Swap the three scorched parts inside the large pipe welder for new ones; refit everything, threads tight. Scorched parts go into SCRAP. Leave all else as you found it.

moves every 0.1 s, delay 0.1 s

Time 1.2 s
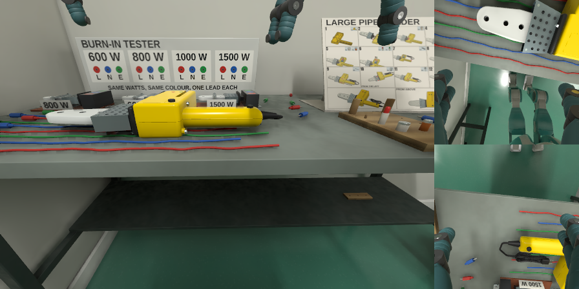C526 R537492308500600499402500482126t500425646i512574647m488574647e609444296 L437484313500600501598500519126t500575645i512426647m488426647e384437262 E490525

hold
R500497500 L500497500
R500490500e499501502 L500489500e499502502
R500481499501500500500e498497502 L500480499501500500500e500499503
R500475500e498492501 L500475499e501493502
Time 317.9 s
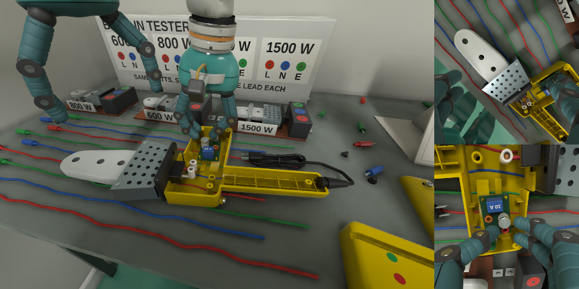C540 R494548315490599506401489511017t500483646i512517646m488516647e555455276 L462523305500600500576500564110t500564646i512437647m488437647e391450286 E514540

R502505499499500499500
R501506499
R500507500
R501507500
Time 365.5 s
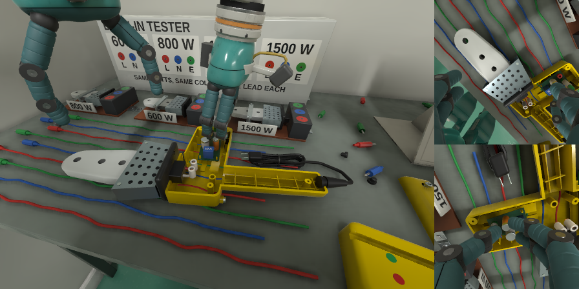C540 R502542312487599501464497407013t500485645i512511645m488518648e565450274 L462524305500600500576500564110t500564646i512437647m488437647e391451286 E514540

R537489483498503499500i500503501
R546495478498504498500e537481486
R548498476498505498500
R548501476497505498500
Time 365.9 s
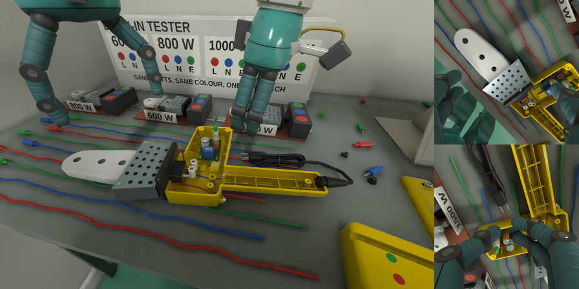C540 R518538305489599500460496409013t500484645i512514646m488515647e581442268 L462524305500600500576500564110t500564646i512437647m488437647e391451286 E514540

R549501477497505498500
R549501477498504498500
R549500476498504498500
R549500476497505497500
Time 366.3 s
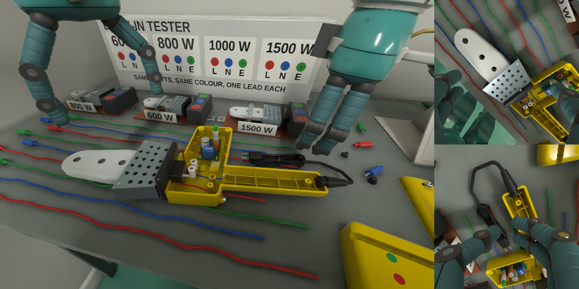C540 R543538293492600497452494412013t500484645i512514646m488515647e598438258 L462524305500600500576500564110t500564646i512437647m488437647e391451286 E514540

R549500476497506497500e528492473
R548501477497506497500
R548500477497505497500
R549501476498505498500
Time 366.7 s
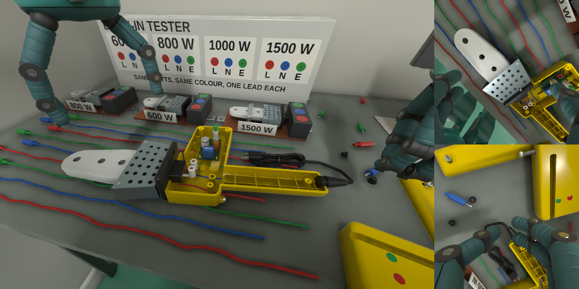C540 R562538284495600494445492417013t500484645i512514646m488515647e611436244 L462524305500600500576500564110t500564646i512437647m488437647e391451287 E514540

R549501476498504498500
R549500476498503498500e522497462
R547500477499503498500
R538500481499503498500
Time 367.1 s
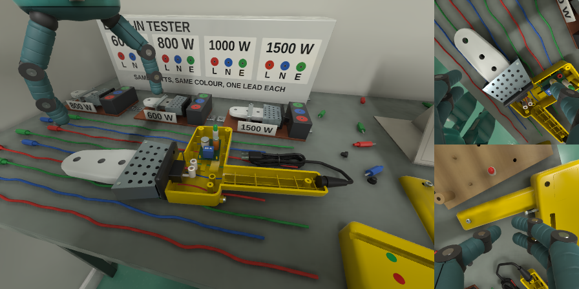C540 R583538273497600492440492420013t500484645i512514646m488515647e622435227 L462523305500600500576500564110t500564646i512437647m488437647e391451287 E514540

R528501486498502498500
R515500494
R505500499
R500500500
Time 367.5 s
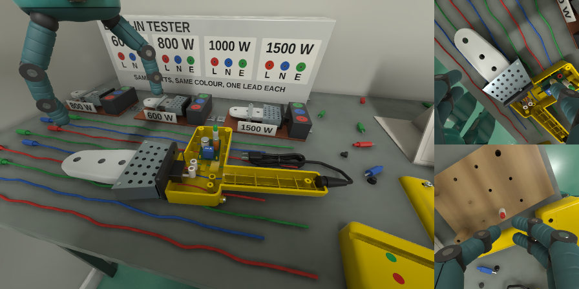C540 R594538268499600490438492422013t500484645i512514646m488515647e625436221 L462524305500600500576500564110t500564646i512437647m488437647e391451287 E514540

hold
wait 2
R500500501
hold
hold
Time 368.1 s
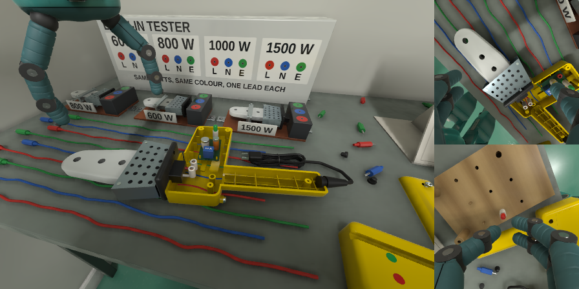C540 R594538268499600490438492422013t500484645i512514646m488515647e625436221 L462524305500600500576500564110t500564646i512437647m488437647e391451287 E514540

hold
R500505501500501500500t500502499i500499499m500498499
R500511501t500507497i500495498m500494498
R500513501t500503499i500498499m500497499
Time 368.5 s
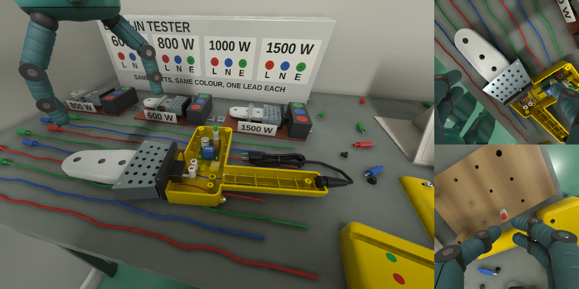C540 R594541268499600490438492422010t500486645i512513646m488513646e624437223 L462524305500600500576500564110t500564646i512437647m488437647e391451287 E514540

R501511501t500507497i500495498m500494498
R501507500t500510496i500492497m500492497
Rt500496502i500502502m500503501
Rt500493503m500505502
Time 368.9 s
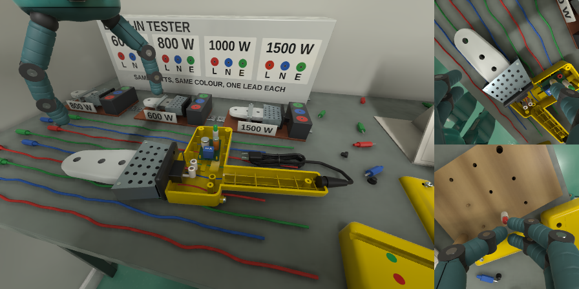C540 R594544268499600490438492422000t500492643i512509645m488508645e624439224 L462524305500600500576500564110t500564646i512437647m488437647e391451287 E514540

Ri500506503
hold
R500503500
R501507500
